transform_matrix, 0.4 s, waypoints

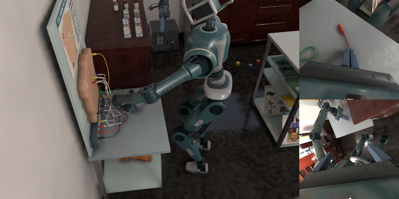R 324 -88 1177, -5 60 -80, 17 -79 -59, 110. L 416 243 761, -48 -49 -73, -71 71 -1, 2. Base. Camera -22 1460 2028, 21 -71 -68, -97 -24 -4
right matrix: 0.985 0.168 -0.050 0.324 0.164 -0.786 0.596 -0.088 0.061 -0.595 -0.802 1.177; gripper: 0.110
left matrix: -0.521 -0.709 -0.476 0.416 -0.511 0.705 -0.491 0.243 0.684 -0.013 -0.729 0.761; gripper: 0.002
base: 0.000 0.000 0.000

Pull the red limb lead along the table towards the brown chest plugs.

right matrix: 0.985 0.168 -0.050 0.324 0.164 -0.786 0.596 -0.088 0.061 -0.595 -0.802 1.178
left gripper: 0.000
